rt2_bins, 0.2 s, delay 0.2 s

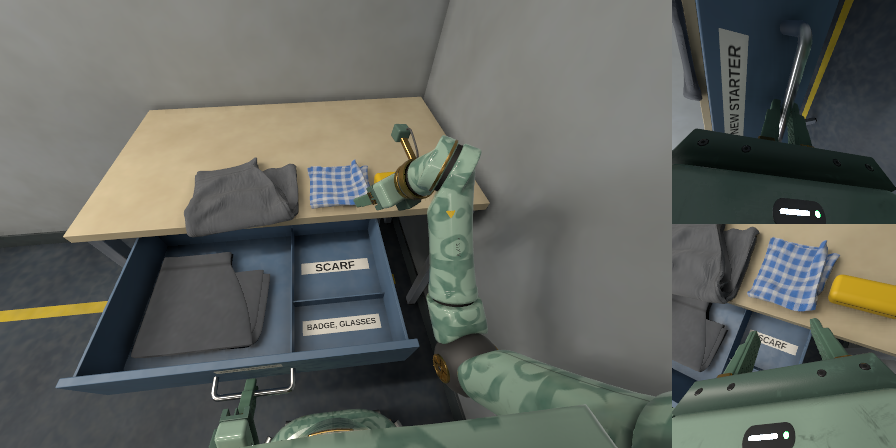R 549 -129 918, 55 32 -77, 51 -86 0, 70. L 238 161 690, 86 0 -51, -51 0 -86, 12. Base. Head -6 52. Camera 162 -8 1317, 62 -6 -79, -10 -100 0

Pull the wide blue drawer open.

0 128 128 128 128 128 128 92 124 128 128 128 128 128 255 128 128 128 128 128
